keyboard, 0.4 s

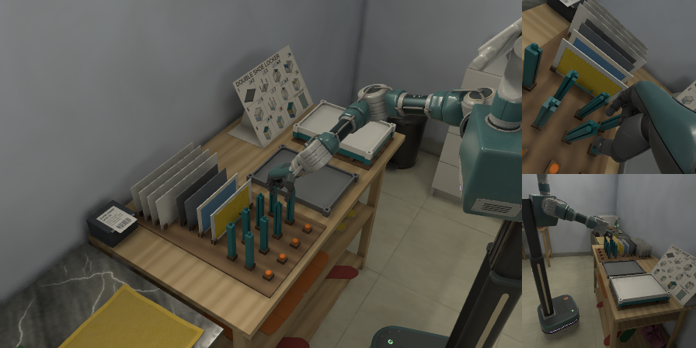R 61 1037 1137, 0 100 0, -81 0 58, 21, tips 15 21 124, 16 72 125, 6 44 74, -10 40 66, -21 39 60. Base. Camera 2010, 0 64 77, 100 0 0

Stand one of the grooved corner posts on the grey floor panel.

> a3 f29 s6 q1
